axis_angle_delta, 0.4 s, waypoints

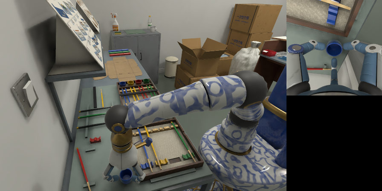R 589 80 47, -1 0 -100, 27 96 0, 50, tips 0 -33 134, 29 17 134, -29 16 134. Base. Camera 608 395 569, -21 -81 -54, -97 25 0

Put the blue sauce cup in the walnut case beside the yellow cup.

position: 0.0 0.0 -1.3; rotation: -0.97 0.24 0.04 0.4; thumb: 0.0 0.0 0.0; index: 0.0 0.0 0.0; middle: 0.0 -0.1 0.0
base: 0.0 0.0 0.0
